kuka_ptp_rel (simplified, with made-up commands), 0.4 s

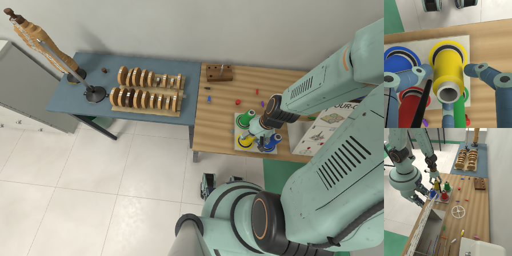R joints 6 16 144 4 12 -63, 268 -30 105, 0 0 -100, 60 80 0, 53, tips 0 -35 147, 30 17 147, -30 17 146. Torso joints 267. Base. Camera 29 216 740, 36 4 -93, 11 -99 0

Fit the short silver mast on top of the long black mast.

PTP_REL {A1 0.04, A2 -5.46, A3 -0.23, A4 -1.20, A5 5.66, A6 1.20}
GRIP(45.7)
SET_thumb({thumb_x 0.0, thumb_y 5.9, thumb_z 0.0})
SET_index({index_x -6.0, index_y -3.2, index_z 0.1})
SET_middle({middle_x 5.0, middle_y -2.9, middle_z 0.1})
